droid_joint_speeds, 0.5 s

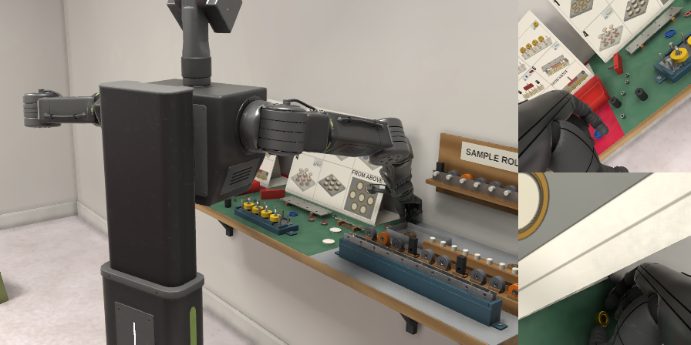R joints 80 24 -120 49 71 -29 41, 699 -250 -1, 2 -15 -99, 100 10 0, 12, tips 14 22 91, 14 57 92, 6 36 63, -8 34 56, -18 33 50. L joints 111 103 -119 126 76 -49 10, 402 379 151, 0 0 -100, -95 30 0, 25, tips 13 -13 105, 13 -65 105, 6 -36 62, -8 -34 56, -18 -32 50. Torso joints 722. Base. Camera -1005 -880 640, 80 54 -27, 56 -83 1

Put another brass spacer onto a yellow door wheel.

[0.00, 0.00, 0.00, 0.00, 0.00, 0.00, 0.00, 0.95, 0.001, 0.003, -0.001, 0.001, -0.009, 0.000, 0.000, 0.000, 0.000, 0.000, 0.000, 0.000, 0.000, 0.000, 0.000, 0.00, 0.00, 0.00, 0.00, 0.00, 0.00, 0.00, 0.69, 0.000, 0.000, 0.000, 0.000, 0.000, 0.000, 0.000, 0.000, 0.000, 0.000, 0.000, 0.000, 0.000, 0.000, 0.000, 0.000, 0.000, 0.000, 0.000]
